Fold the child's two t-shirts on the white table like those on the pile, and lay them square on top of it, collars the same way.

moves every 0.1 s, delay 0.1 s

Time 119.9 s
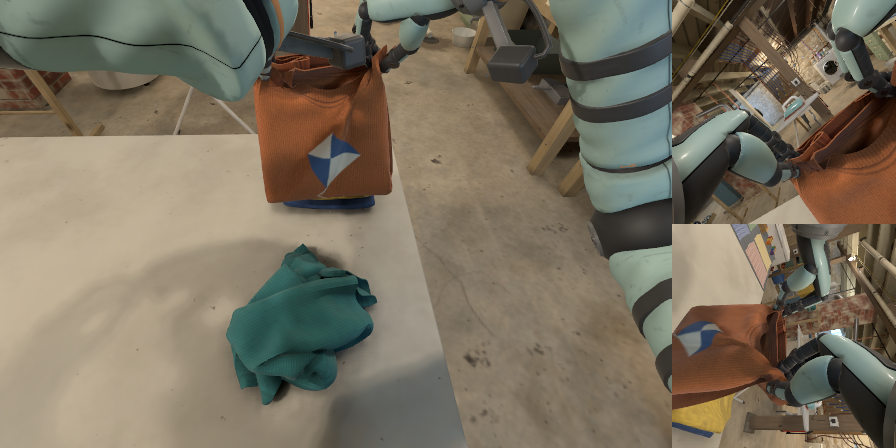C551 R517540339497587550407480530001t516534604i518549605m504546605e583562295 L485540336497587550522549416000t510471605i519460605m501458606e418511278 E497535

R501512515499500500500 L501512515499500500500
R501512514 L501512515499500500500
R500512513499500500500 L501512515
R500511513 L501511513499500500500
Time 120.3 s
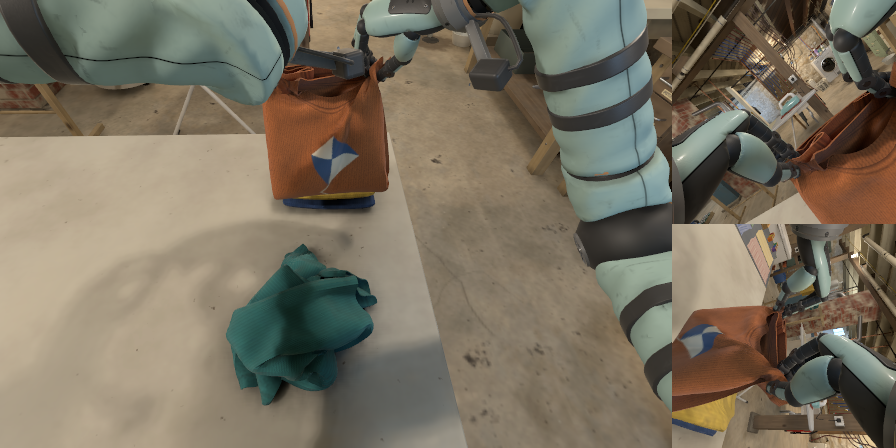C551 R517546345497588548407480530001t516534604i518549605m504546605e581566294 L485546343497588548522547415000t510471605i519460605m501458606e419516281 E497535

R500508511 L501509511
R500504505 L500504506
R500500500500501500500
R500498498
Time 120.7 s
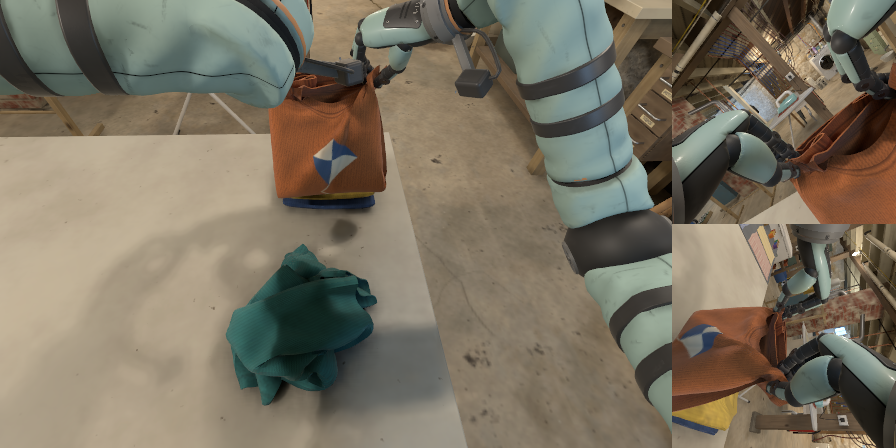C551 R517550349497588547407481531001t516534604i518549605m504546605e580567294 L485550347497588547522546414000t510471605i519460605m501458606e420518282 E497535

L500498498
hold
hold
hold
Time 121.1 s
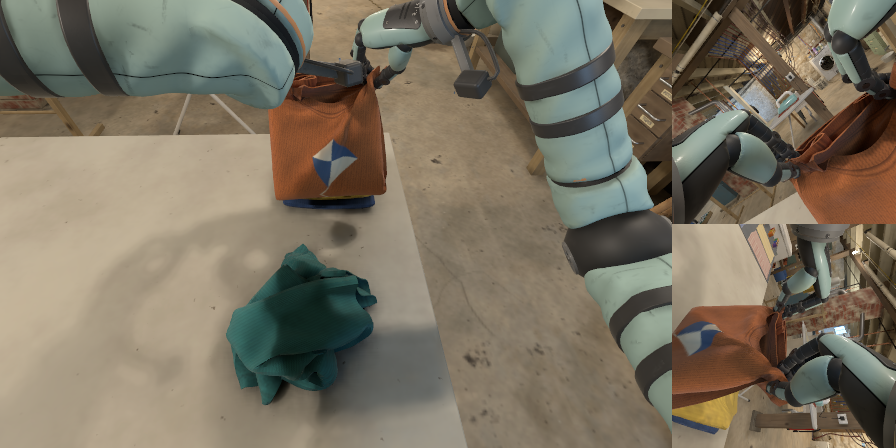C551 R517550349498588547407481531001t516534604i518549605m504546605e580567294 L485550348497588547522547414000t510471605i519460605m501458606e420518282 E497535

L501498499
hold
hold
hold
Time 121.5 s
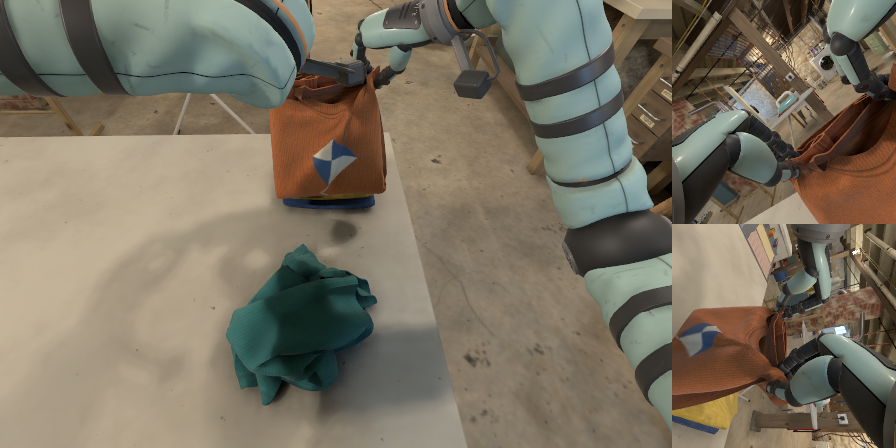C551 R517550349498588547407481531001t516534604i518549605m504546605e580567294 L486550348497588547522547414000t510471605i519460605m501458606e421518282 E497535

hold
hold
Li497513494
hold
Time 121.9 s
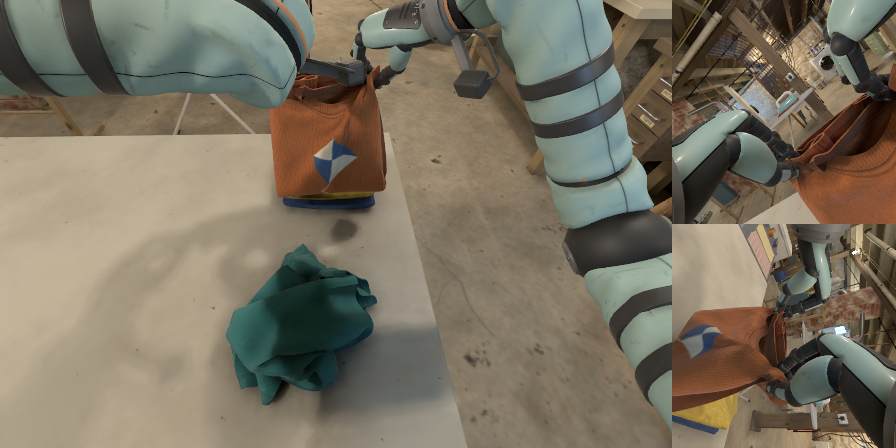C551 R517550349498588547407481531001t516534604i518549605m504546605e580567294 L486550348497588547522547414000t510471605i519460605m501458606e421518282 E497535

hold
hold
hold
hold
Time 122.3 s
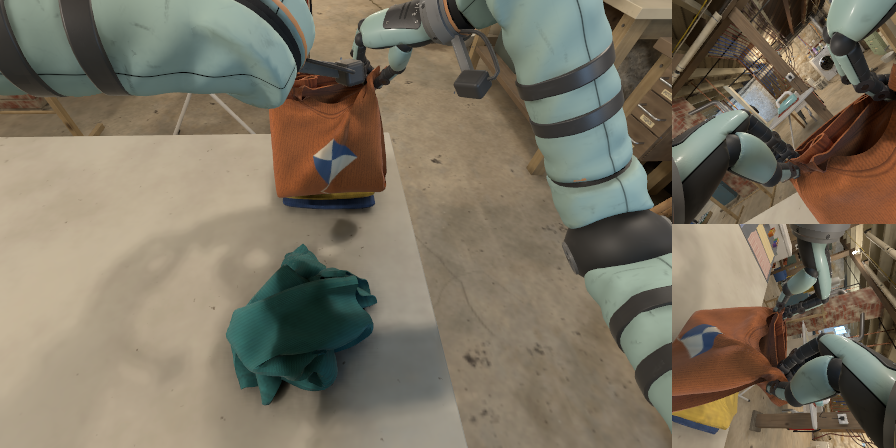C551 R517550349498588547407481531001t516534604i518549605m504546605e580567294 L486550348497588547522547414000t509471605i518460605m501458606e421518282 E497535

hold
hold
R499501503 L499501503
R499505507499500500500 L498504507499500500500
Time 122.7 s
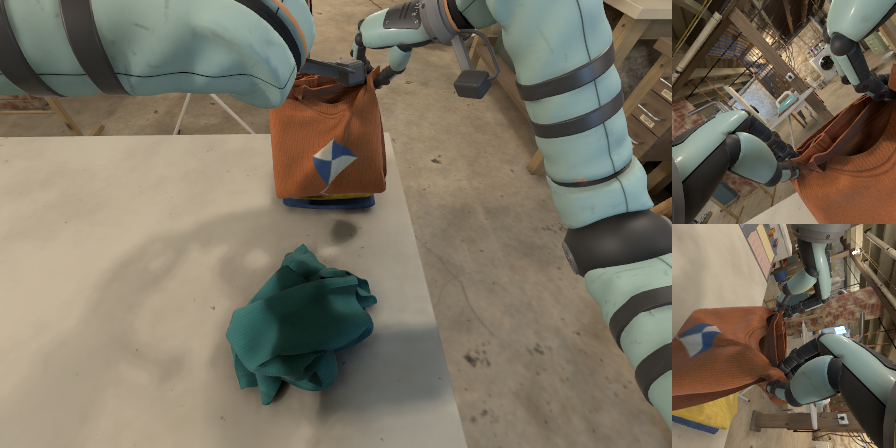C551 R517550349498588547407481531001t516534604i518549605m504546605e580568294 L486550348497588547522547414000t509471605i518460605m501458606e421519282 E497535

R499506509 L498507509
R499506510e490506500 L498507510
R498506510500501500500 L499506510
R498506511 L498506510500500499500
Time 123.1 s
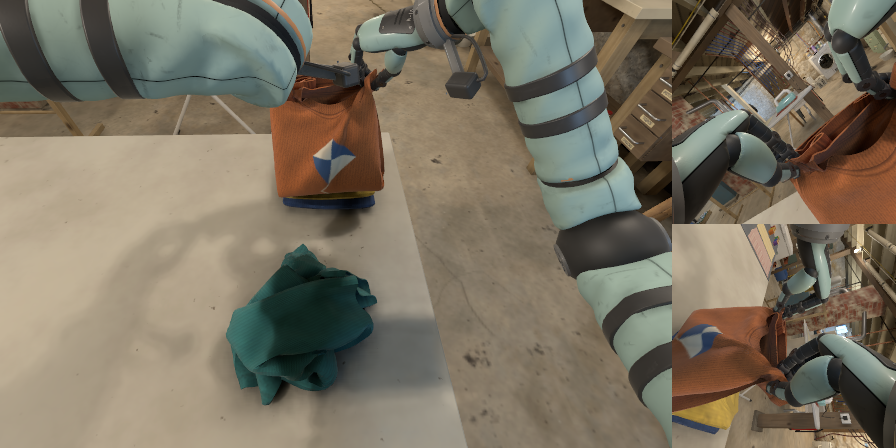C551 R516554354498589546407481532001t516534604i518549605m504546605e577570294 L485554353497589546521546414000t509471605i518460605m501458606e421522284 E497535

R498506512499501501500 L498506512499500499500
R498506513 L498506513
R499506514 L499506514
R499505514 L499506514500500500500
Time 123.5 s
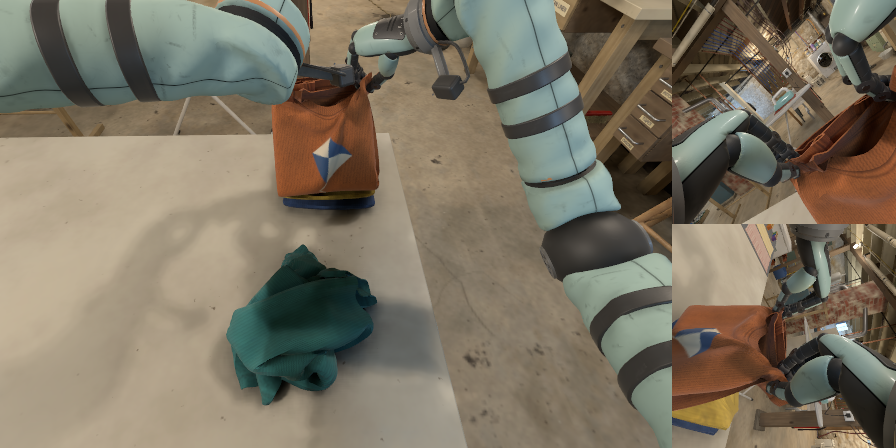C551 R516557360497589545408481533001t516534604i518549605m504546605e574570294 L484557359498589545522544413000t509471605i518460605m501458606e423525285 E497535

R499505514500501500500 L499505515
R499505515 L499505515500500500500
R500505515 L499506514
R500506514500500500500 L499506514499500500500
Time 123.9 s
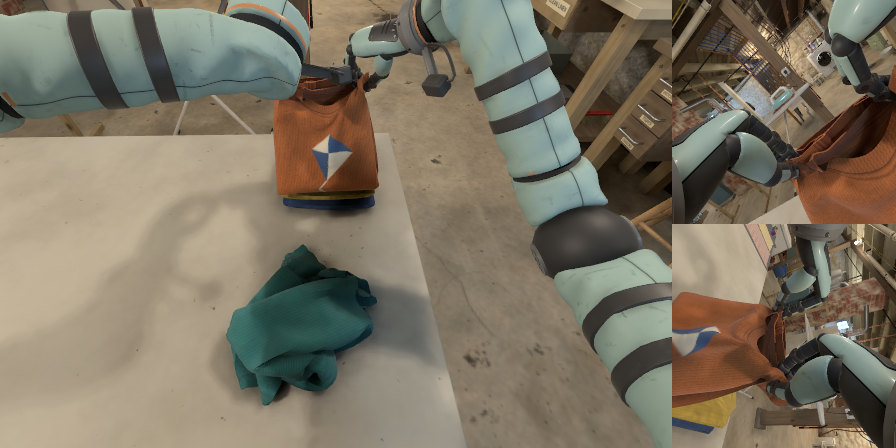C551 R515561368498590544408481534001t516534604i518549605m504546605e571568295 L484561366498590544522544413000t509471605i518460605m501458606e425528287 E497535

R499507513499501500500 L500507513
R499507512499501501500 L500507512e510506504
R500508511499501501500 L499508511499500500500
R500509511 L499509511
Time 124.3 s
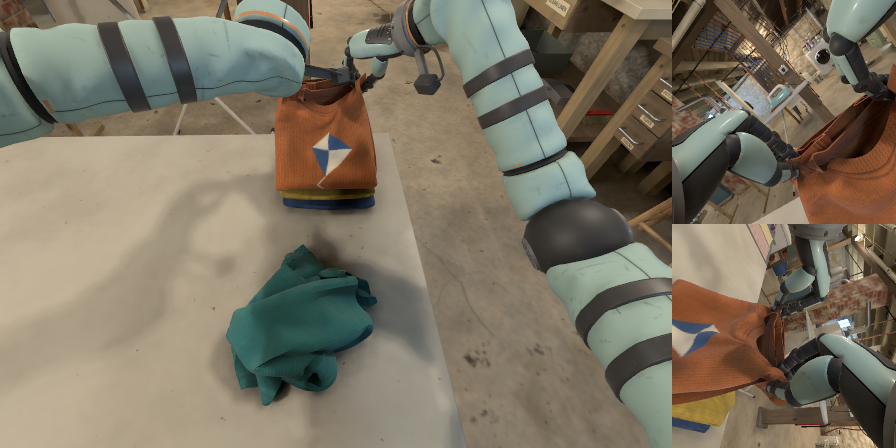C551 R515565374497590543408481535001t516534604i518549605m504546605e568567296 L484565372498590543522543412000t509471605i518460605m501458606e429531288 E497535

R500509510500501500500 L500510510
R500509509500501500500 L500509509500500500500
R500509508499501500500 L499509508499500500500
R500509506 L499509507
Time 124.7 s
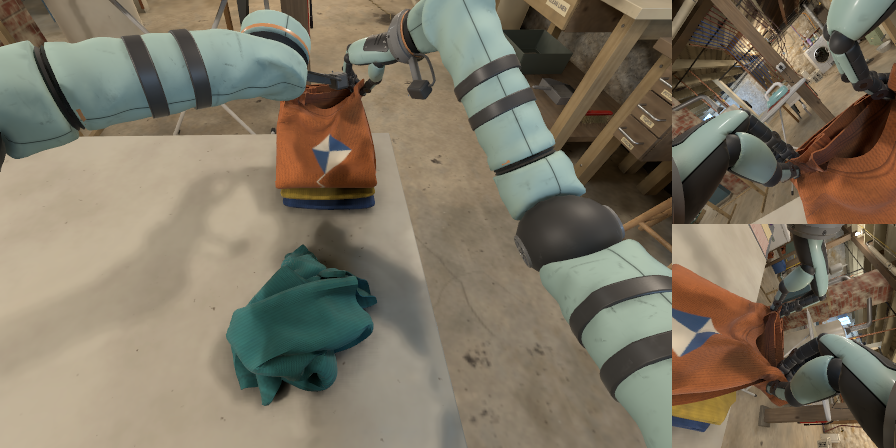C551 R515570379498591542409481536001t516534604i518549605m504546605e566566296 L484570377497591542522541412000t509471605i518460605m501458606e432534290 E497535

R499508505500501500500 L499508506
R499507505500501501500 L500508505500500499500
R500504502 L500504502
L500500500500500500500
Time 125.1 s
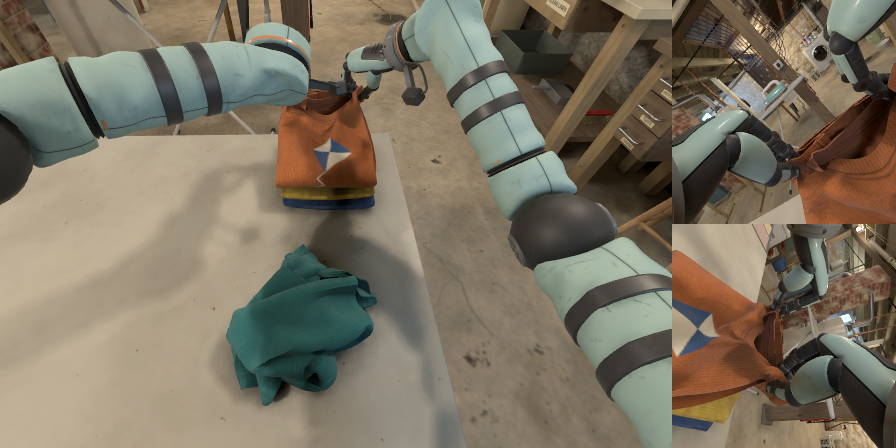C551 R515574382498591541409481538001t516534604i518549605m504546605e564566296 L483574380498591541522540411000t509471605i518460605m501458606e434537290 E497535

hold
hold
hold
L499498498
hold
